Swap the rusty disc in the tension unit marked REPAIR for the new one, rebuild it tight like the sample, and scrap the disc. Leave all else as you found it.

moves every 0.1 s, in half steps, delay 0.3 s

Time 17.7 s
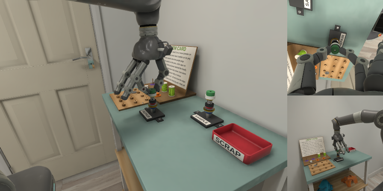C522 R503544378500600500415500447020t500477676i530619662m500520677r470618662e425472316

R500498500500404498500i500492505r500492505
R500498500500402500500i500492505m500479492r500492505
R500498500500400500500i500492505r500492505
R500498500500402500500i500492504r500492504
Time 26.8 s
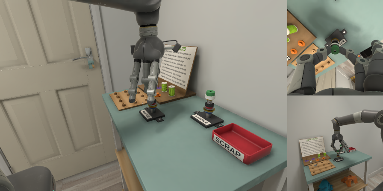C522 R503544378500600500483500401020t500477675i530606671m500520678r470606671e426472315

R500498502500400500500
R500498502500402500500r500496501
R500498502500404500500r500496502
R500498502502404500500
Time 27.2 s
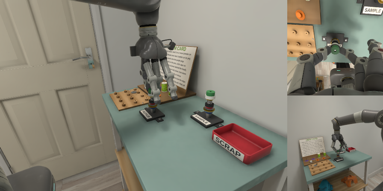C522 R503544378501600500556499417020t500477675i530599675m500521678r470599675e427472315

R500498502500406500500
R498498502500406500500
R498498502500406500500
R498498502500406500500
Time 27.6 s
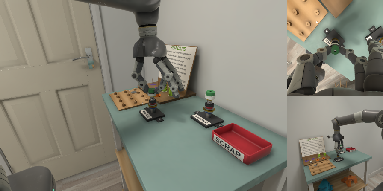C522 R503544378501600500595500468020t500477675i530599675m500520678r470595676e427472314

R498498502500406500500
R498498502500406500500
R498498502500406500500
R498498502500406500500
